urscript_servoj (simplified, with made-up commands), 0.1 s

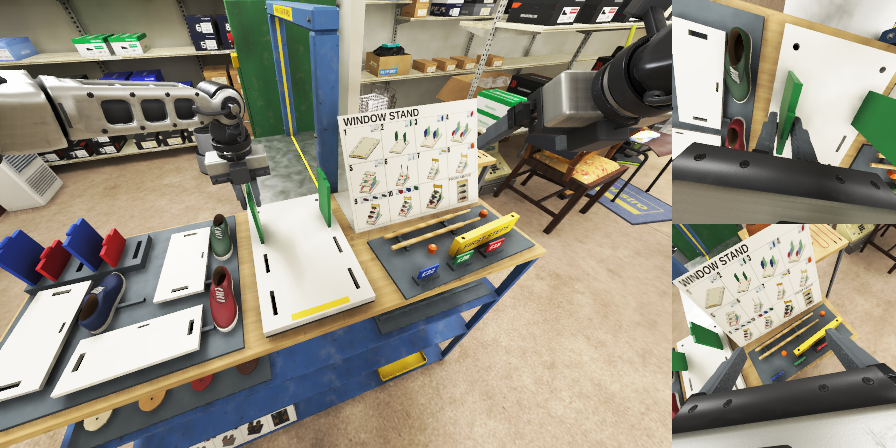R joints 123 72 -101 125 -105 75 56, 467 -279 1181, 68 1 -73, 1 -100 0, 110. L joints 102 30 -112 72 -75 78 58, 547 196 999, 0 0 -100, 34 -94 0, 19. Torso joints 461. Base. Camera 122 1 1339, 72 0 -69, 1 -100 0
right: servoj([2.1413, 1.2524, -1.7551, 2.1874, -1.8286, 1.3107, 0.9713])
right: rq_move(0)
left: servoj([1.7754, 0.5282, -1.9558, 1.2591, -1.3140, 1.3610, 1.0123])
left: rq_move(210)
set_torso([0.461])
set_base([0.000, 0.000, 0.0000])

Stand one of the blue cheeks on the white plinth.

left: servoj([1.7888, 0.5303, -1.9504, 1.2614, -1.3088, 1.3753, 1.0123])
set_base([0.000, 0.000, 0.0001])
